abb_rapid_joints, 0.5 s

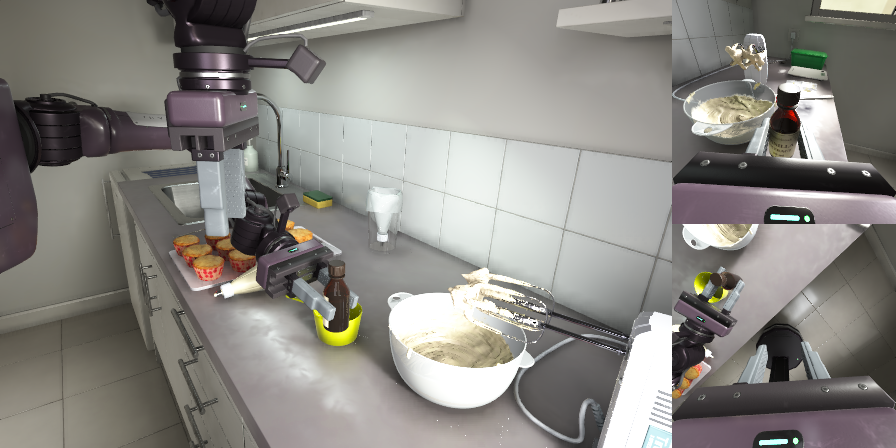R joints 142 -3 -129 70 -74 61 146, 524 -12 279, 0 0 -100, 13 -99 0, 46. L joints 83 62 -108 113 10 -19 -98, 616 113 116, 81 -53 -26, -54 -84 0, 35. Torso joints 729. Camera 716 -378 410, -20 92 -33, 98 21 1
T_ROB_R: MoveAbsJ [141.5,-3.0,-128.9,70.1,-73.8,61.4,146.0], vmax, fine, tool0;
T_ROB_R: g_MoveTo 45.8;
T_ROB_L: MoveAbsJ [83.0,61.9,-108.3,112.8,9.8,-18.6,-98.5], vmax, fine, tool0;
T_ROB_L: g_MoveTo 34.8;
Set_torso [728.9];

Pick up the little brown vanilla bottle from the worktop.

T_ROB_R: MoveAbsJ [133.4,-8.4,-130.6,60.2,-74.2,59.6,152.8], vmax, fine, tool0;
T_ROB_L: MoveAbsJ [79.4,49.2,-108.2,118.9,16.5,-39.6,-102.6], vmax, fine, tool0;
T_ROB_L: g_MoveTo 25.3;
